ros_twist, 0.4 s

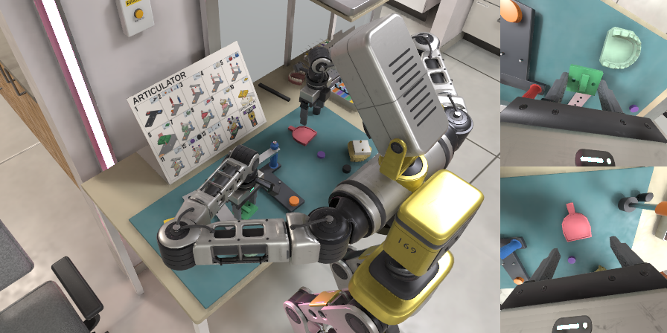R 462 -214 115, 0 0 -100, 17 -99 0, 94. L 345 187 85, 0 1 -100, -16 99 1, 55. Base. Camera -203 657 1138, 48 -43 -77, -67 -74 -1

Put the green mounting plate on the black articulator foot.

right_twist: {linear: {x: 0.000, y: 0.000, z: 0.000}, angular: {x: 0.00, y: 0.00, z: 0.00}}
right_gripper: {position: 0.094}
left_twist: {linear: {x: 0.043, y: -0.219, z: -0.006}, angular: {x: -0.01, y: -0.02, z: -0.25}}
left_gripper: {position: 0.045}
cmd_vel: {linear: {x: 0.000, y: 0.000}, angular: {z: 0.000}}
